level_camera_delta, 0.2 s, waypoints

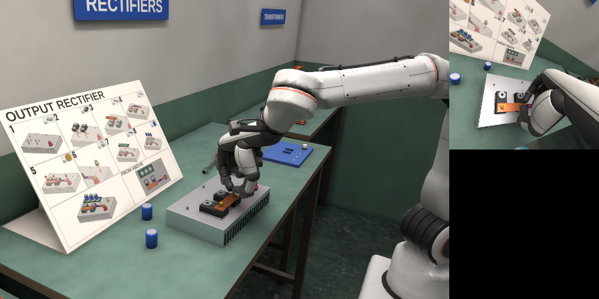R 47 400 769, -1 100 0, -50 0 87, 0, tips 24 53 155, 26 81 157, 9 62 96, -13 57 85, -30 58 77. Base. Camera 476, 2 36 93, 100 -6 0

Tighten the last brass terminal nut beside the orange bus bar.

R500500500500472500502t500498500i499503500m500500503r500500503l500500502 B500500500
